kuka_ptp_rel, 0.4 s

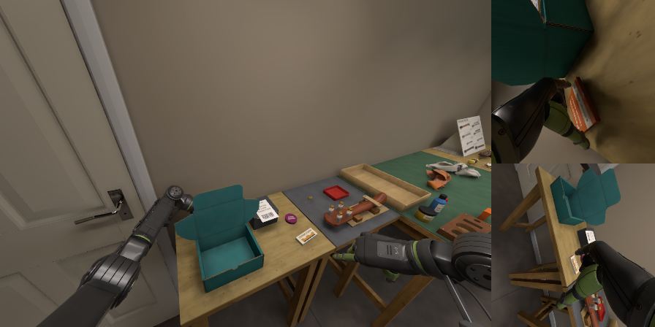R joints 60 81 -60 131 85 -51 -29, 399 -245 1012, 32 -11 -94, 33 94 1, 72, tips 15 -12 123, 16 105 124, 6 44 75, -10 40 66, -21 39 59. L joints 48 25 -21 51 85 -86 -138, 608 216 880, 57 -35 -75, 53 85 1, 81, tips 13 16 121, 22 -115 120, 6 -43 74, -10 -40 65, -22 -39 59. Torso joints 452. Base. Camera 114 13 1449, 87 13 -48, 15 -99 0

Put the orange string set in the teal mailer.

R: GRIP(71.4)
L: PTP_REL {A1 0.46, A2 -0.73, A3 -0.23, A4 -2.09, A5 -0.29, A6 0.51, A7 -1.40}
L: GRIP(81.5)
L: SET_index({index_x -0.1, index_y 0.3, index_z 1.1})
